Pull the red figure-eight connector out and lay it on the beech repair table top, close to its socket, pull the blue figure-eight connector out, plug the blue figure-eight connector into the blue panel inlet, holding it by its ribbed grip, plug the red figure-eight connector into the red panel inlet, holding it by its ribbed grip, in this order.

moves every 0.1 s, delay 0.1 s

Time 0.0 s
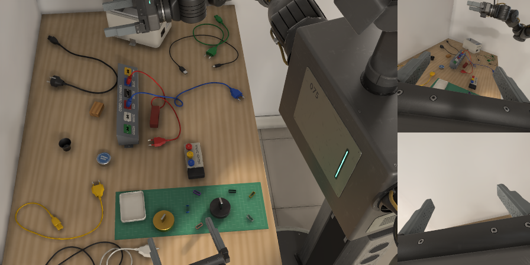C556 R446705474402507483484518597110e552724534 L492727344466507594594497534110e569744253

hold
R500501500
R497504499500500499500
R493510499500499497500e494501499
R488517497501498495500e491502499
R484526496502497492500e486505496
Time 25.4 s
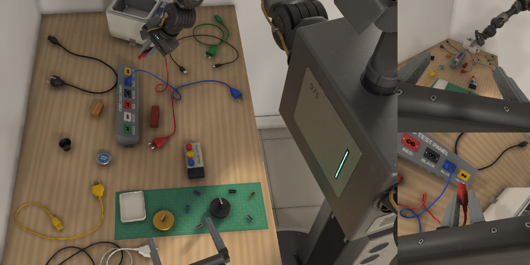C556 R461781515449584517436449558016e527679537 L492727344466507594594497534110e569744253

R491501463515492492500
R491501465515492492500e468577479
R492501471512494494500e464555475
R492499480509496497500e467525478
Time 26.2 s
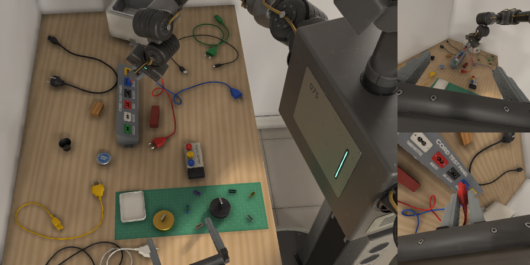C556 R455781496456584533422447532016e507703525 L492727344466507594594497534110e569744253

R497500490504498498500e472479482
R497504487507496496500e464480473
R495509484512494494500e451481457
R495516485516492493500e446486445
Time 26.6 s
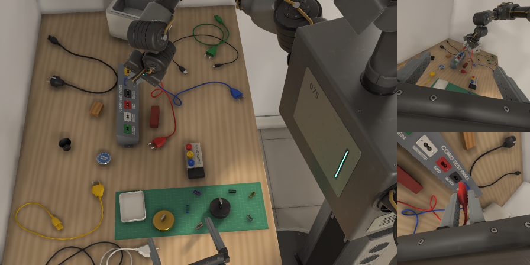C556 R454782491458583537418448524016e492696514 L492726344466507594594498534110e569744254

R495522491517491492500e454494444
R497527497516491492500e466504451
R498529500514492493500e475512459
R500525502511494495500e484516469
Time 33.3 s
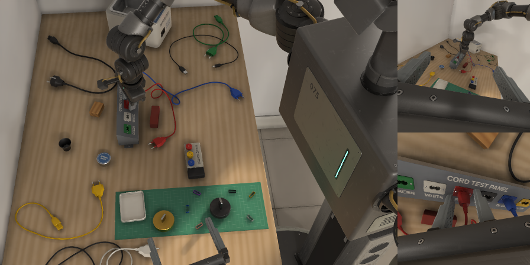C556 R448805488482598513454480586034e494698516 L492727344466507594594497534110e569744253

R500500500488514509500
R500500500489514510500
R501500500490514510500
R500500500491514510500
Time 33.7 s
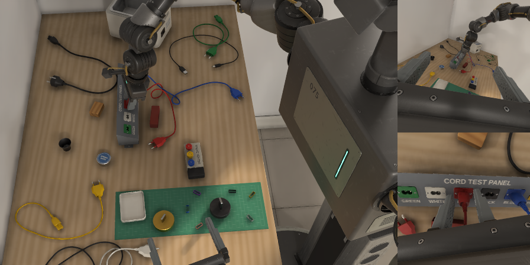C556 R448805488471596502473489596034e503699523 L492727344466507594594497534110e569744253

R500500500491513509500
R500500500493511508500
R500500500495508506500
R500500500497505503500
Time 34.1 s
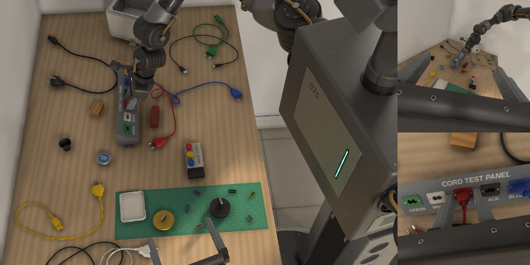C556 R448805488460592498491498600034e507699526 L492727344466507594594497534110e569744253

hold
hold
hold
R501500500499500501500
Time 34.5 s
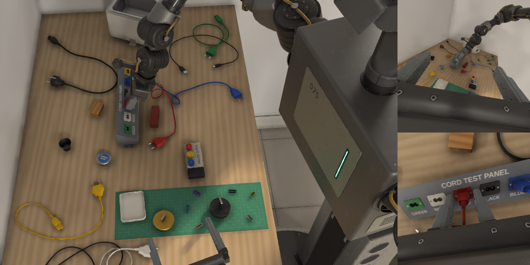C556 R448805488458591498494499600034e508699526 L492727344466507594594497534110e569744254

R501500500499500501466
hold
R499499499499500500500
hold
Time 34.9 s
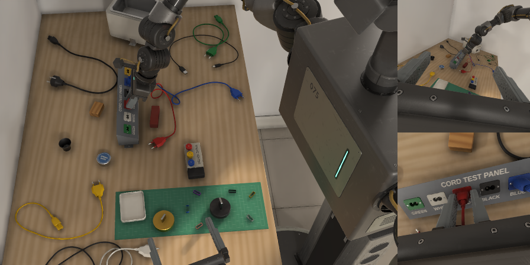C556 R449805488458591497494500600019e508699527 L492727344466507594594497534110e569744254

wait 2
R499500500
R497504500
R496508500
R494512500
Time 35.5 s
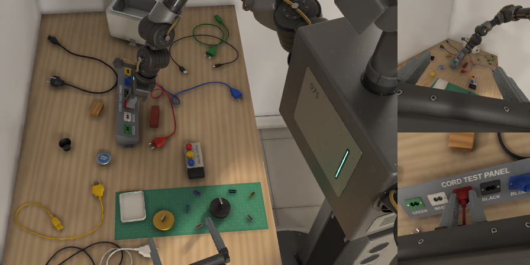C556 R449805488458591497494501600019e508700526 L493726344466507594594498534110e569744254

R492515500
R493514500
hold
R496507501
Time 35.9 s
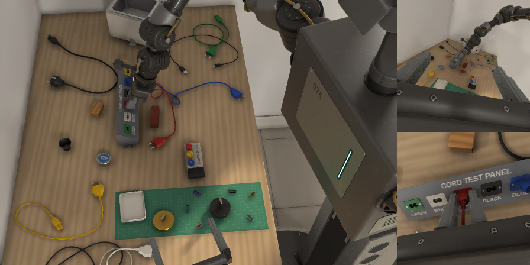C556 R448806488457590497494501600019e507700526 L493726344466507594594498534110e569744254

R498503501
R500500501
R501497500
hold
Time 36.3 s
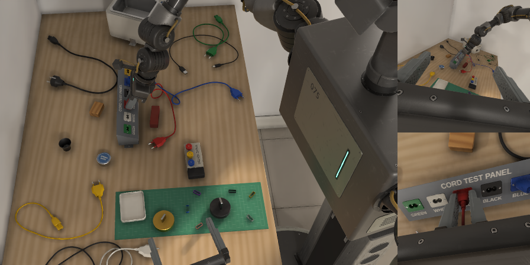C556 R448806488458591497494501600019e508700526 L492727344466507594594497534110e569744253

hold
hold
hold
hold
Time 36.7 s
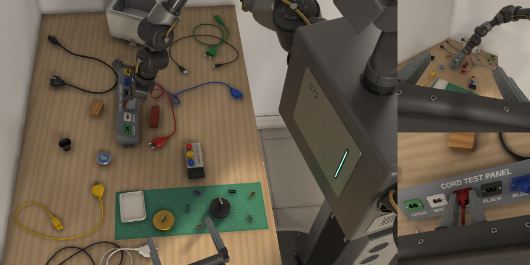C556 R448806488458591496494501600019e508700526 L492727344466507594594497534110e569744253

hold
hold
R501495500
R502494500
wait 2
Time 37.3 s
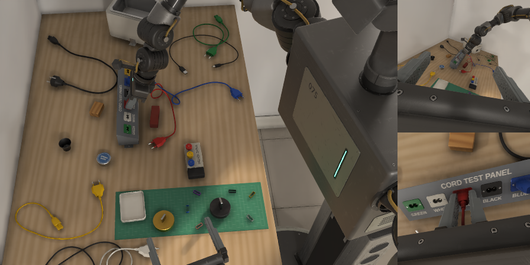C556 R448806488458591496493501600019e508700526 L492727344466507594594497534110e569744253

hold
hold
R502494500500500501519
hold
hold
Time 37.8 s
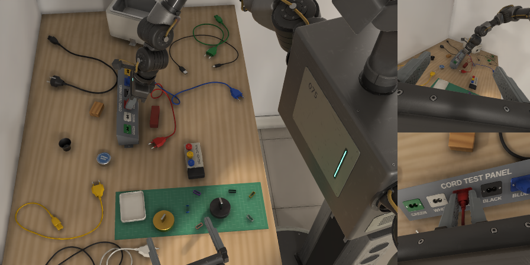C556 R448806488458591496493501600024e508700526 L492727344466507594594497534110e569744253

R503496500
hold
hold
R500500500
